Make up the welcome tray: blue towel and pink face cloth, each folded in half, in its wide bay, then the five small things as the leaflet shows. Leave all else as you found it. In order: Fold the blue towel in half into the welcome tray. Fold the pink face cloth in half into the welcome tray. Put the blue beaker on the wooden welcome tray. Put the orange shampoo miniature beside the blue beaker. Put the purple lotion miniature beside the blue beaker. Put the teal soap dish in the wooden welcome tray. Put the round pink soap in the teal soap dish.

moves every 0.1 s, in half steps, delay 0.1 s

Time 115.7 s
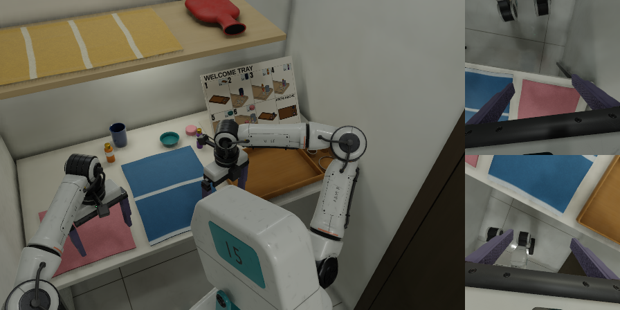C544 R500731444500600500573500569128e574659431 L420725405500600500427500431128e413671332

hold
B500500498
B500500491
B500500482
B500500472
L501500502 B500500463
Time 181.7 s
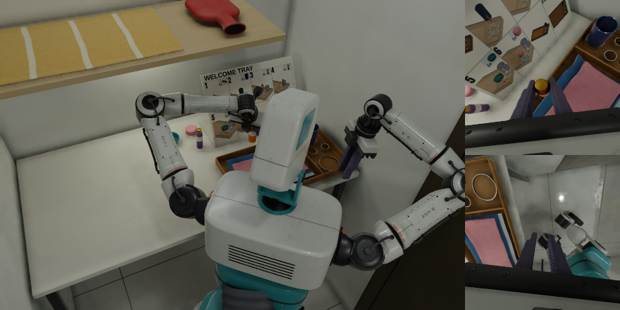C544 R596727471486599498516500401025e653682418 L533742541519584551593501464030e447678492

L524496503
hold
hold
hold
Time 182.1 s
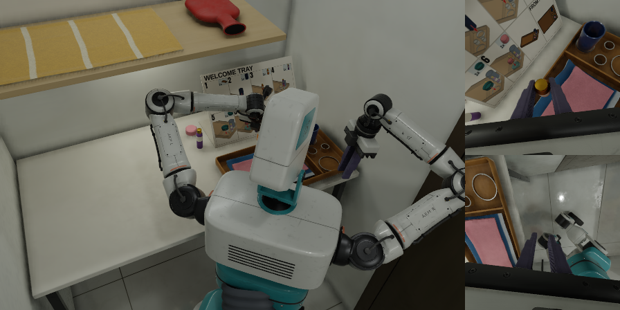C544 R596727471485599498516500401025e653683418 L536742541520583551593500463030e449678493

hold
hold
L498500501
hold
L498500501
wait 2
B500500495
B500500482
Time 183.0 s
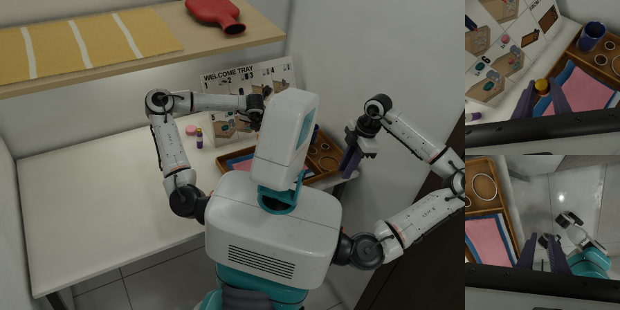C544 R596727471485599498516500401025e654683418 L536742542520583551593500463030e449678493

L503498500 B500500465
R502500499 B500500450
R503500497 B500500441
L502500499500502500500 B500500438
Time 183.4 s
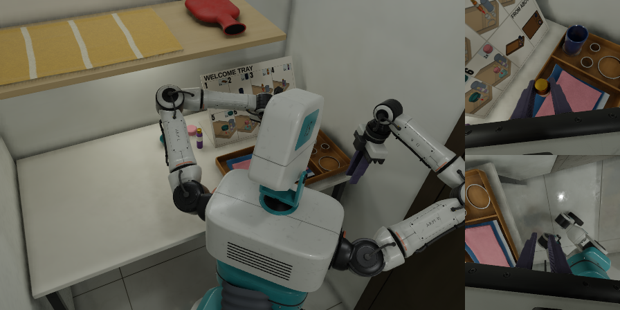C544 R605727462485599499504500400025e655683400 L553742540526584549588500453030e464678503

L502500499 B500500442
B500500453
R498500501 B500500469
L497500500 B500500487
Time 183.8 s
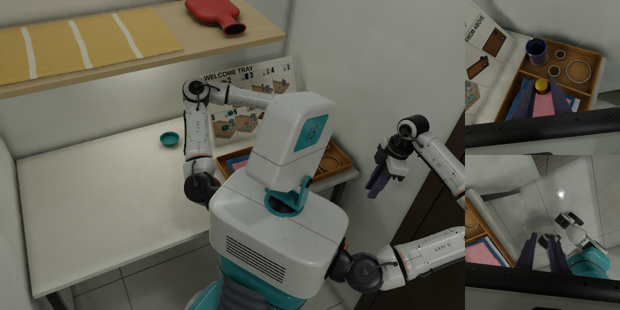C544 R614727448485599502488500401025e655683381 L576742533534584543579500439030e480678511

R497500503 L496500501
hold
hold
hold
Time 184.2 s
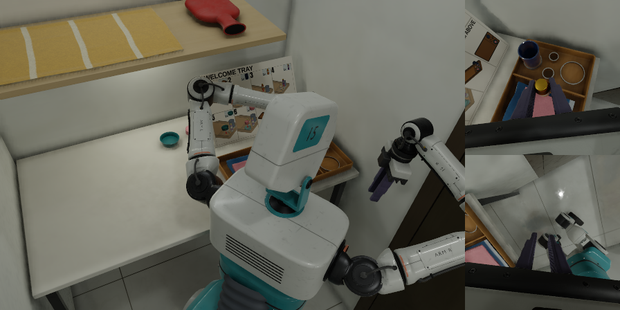C544 R615727448485599502487500401025e654683381 L577742533534583543578500438030e479678511

L527500519
L551502538
L559508542
L552514537
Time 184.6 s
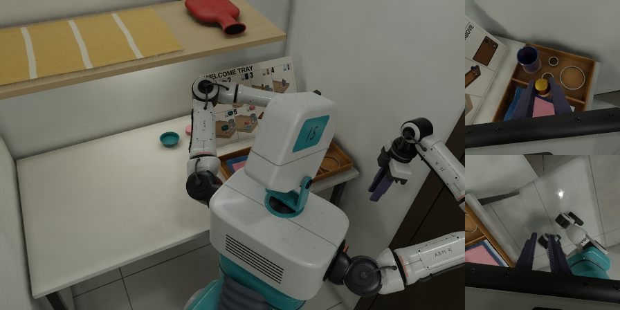C544 R615727448485599502487500401025e654683381 L586743539534584543578500438030e488680512

L536532524
L519550513
L508550506
L503542500e505510503
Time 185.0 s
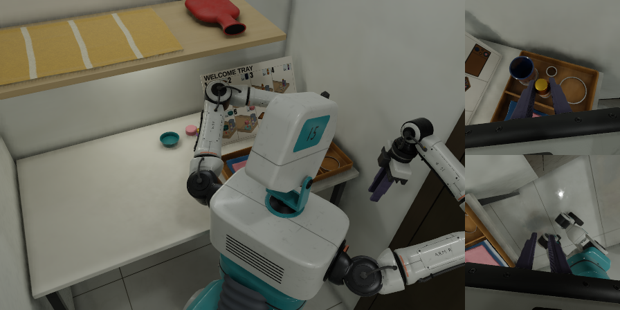C544 R615727448485599502487500401025e654683381 L591750543534584543578500438030e493684514

L500536497
L499534498
L498536501
L500534500
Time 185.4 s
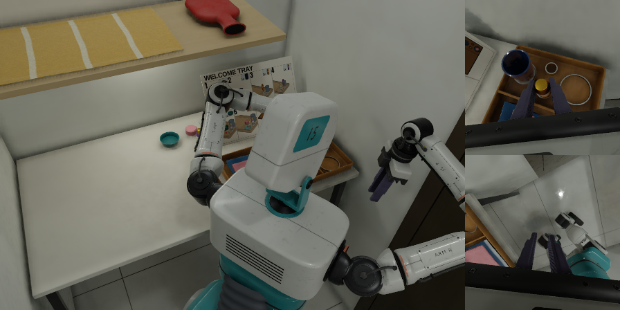C544 R615727448485599502487500401025e654683381 L591758543534584543578500438030e494687514

L500520500
L500506500
hold
hold
L500500500500500500514
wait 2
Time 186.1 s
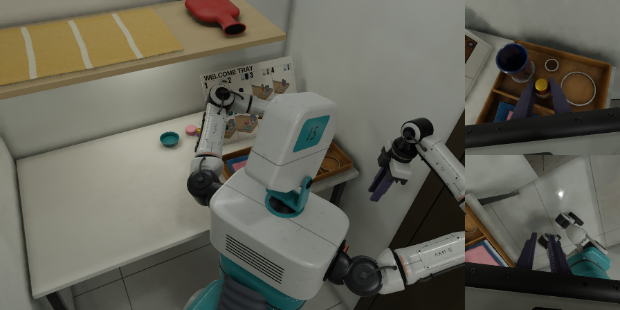C544 R615727448485599502487500401025e654683381 L591762543534583543578500438030e495688515

hold
hold
hold
L497480497
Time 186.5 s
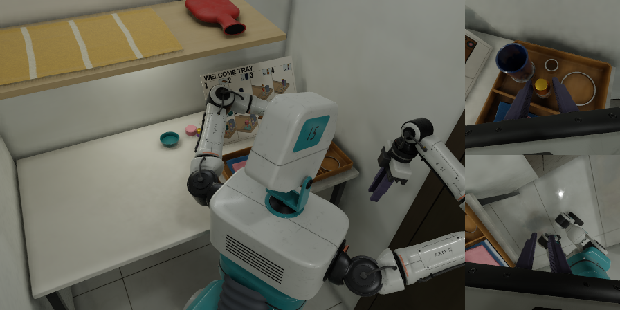C544 R615727448485599502487500401025e654683381 L591762543534583543578500438044e495688515

L495444494
L487422490
L480422488
L459440493498502501503e455472491
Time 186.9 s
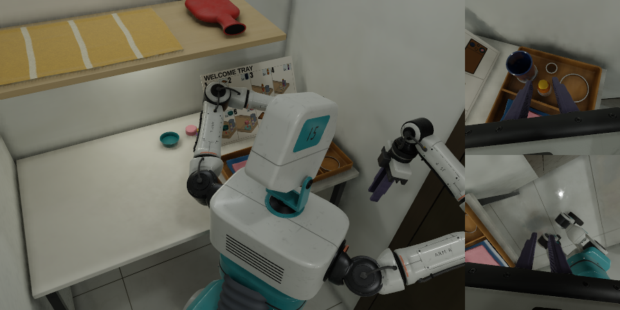C544 R615727448485599502487500401025e654683381 L588748541535583543578500438044e490683513

L431464496e428484493
L407484498498502501504e408500494
L397494499498504501500
L394498499497506503500
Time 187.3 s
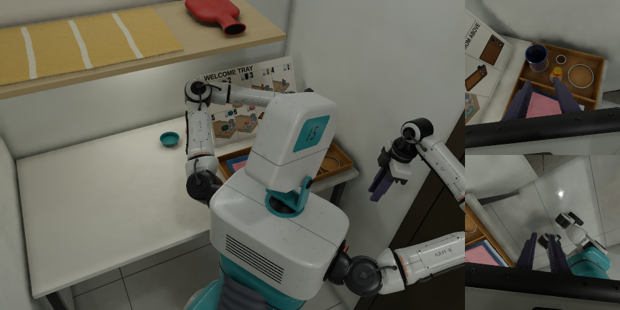C544 R615727448485599502487500401025e654683381 L567742540535584541576500435048e471682512

L391498498
L392498500497504503504
L391500501497504503500
L390502504497504503500
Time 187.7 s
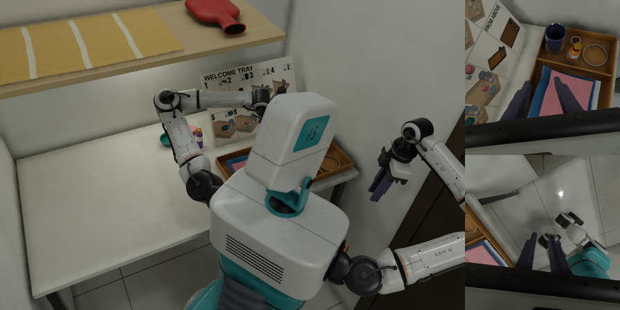C544 R615727448485599502487500401025e654683381 L546742540536585539574499433052e448691506

L390502504498504504500
L392502506498504504500
L392504508
L391506511497502503503
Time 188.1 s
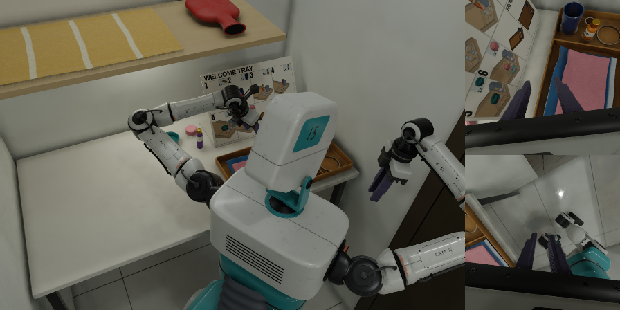C544 R615727448485599502487500401025e654683381 L520742542536586537572500431052e430705495

L390506513497504503500
L391506514498504504500
L391506514498504504500e473564452
L390508515
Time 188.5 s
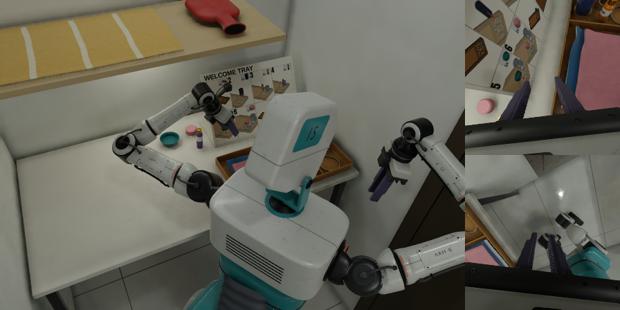C544 R615727448485599502487500401025e654682381 L499743544536586535570500428055e420720483

L392508516498502501500
L390510515498504504500
L390508515498504504500
L414506513e497520484
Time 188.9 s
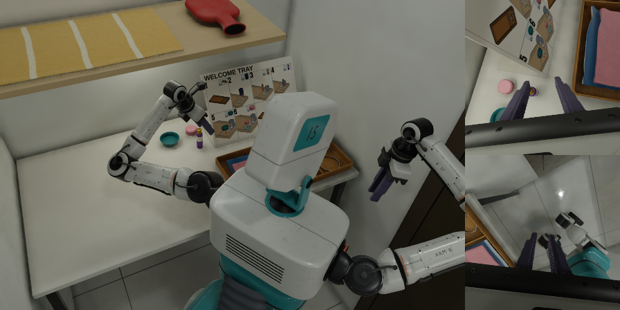C544 R615727448485599502487500401025e655682381 L476745547537587533568500426055e417730474

L458504507
hold
L498500501
hold
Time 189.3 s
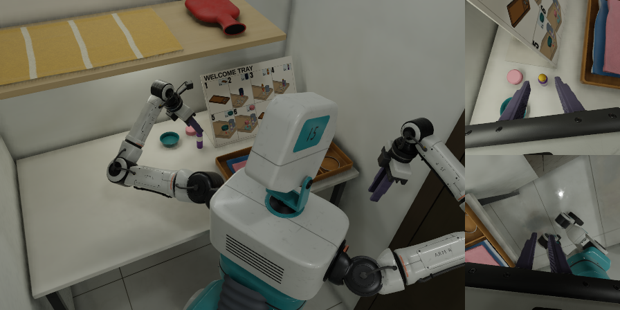C544 R615727448485599502487500401025e654683381 L471745548536587533568500426055e417731473

L504514505
L515542511
L519558516
L516554513e500508494
